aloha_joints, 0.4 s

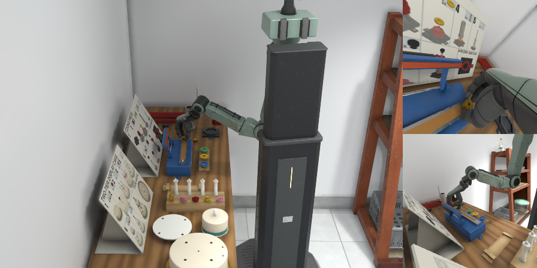R joints -61 2 109 -19 -79 31, 364 431 93, 0 -1 -100, 87 49 0, 28, tips 20 32 148, 31 79 149, 8 80 149, -13 50 69. Torso joints 730. Base. Camera -1984 664 1388, 87 -12 -48, -14 -99 0
[-1.068, 0.040, 1.896, -0.330, -1.370, 0.536, 0.24, 0.020, 0.032, 0.148, 0.031, 0.079, 0.149, 0.008, 0.080, 0.149, -0.013, 0.050, 0.069, 0.730, 0.000, 0.000, 0.000]

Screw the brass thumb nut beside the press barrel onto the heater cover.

[-0.972, 0.017, 1.921, -0.103, -1.287, 0.166, 0.30, 0.019, 0.029, 0.149, 0.031, 0.082, 0.150, 0.008, 0.083, 0.150, -0.013, 0.048, 0.079, 0.730, 0.000, 0.000, 0.000]
